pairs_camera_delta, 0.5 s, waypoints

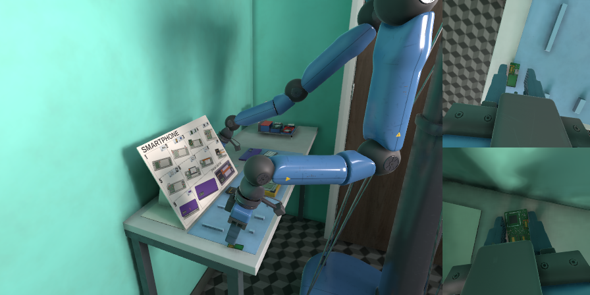R -57 60 1269, -50 79 35, 8 -37 93, 37. L 34 246 710, -26 86 45, 33 -36 87, 30. Base. Camera 1309, -5 -93 -36

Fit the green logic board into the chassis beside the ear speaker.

R: position x=+10 y=-43 z=-3 rotation rx=+0.1 ry=+0.1 rz=-0.1 grip=-4 | L: position x=+0 y=+0 z=+0 | base forward=+0 left=+0 turn_left=+0.0
